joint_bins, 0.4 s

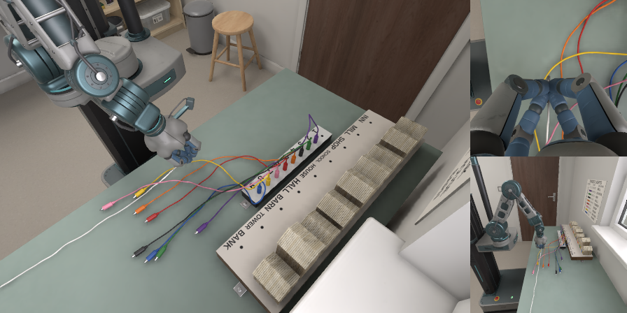R joints 70 -71 22 135 -21 18 61, 406 -37 801, 6 34 -94, 61 -76 -24, 3, tips 0 -10 157, 12 0 157, 0 13 160, -13 0 160. Torso joints 553. Camera 841 -270 1404, -43 41 -80, 74 68 -5

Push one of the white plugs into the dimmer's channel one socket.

121 98 115 126 137 112 160 0 128 127 128 128 128 128 128 128 128 128 128 128 128
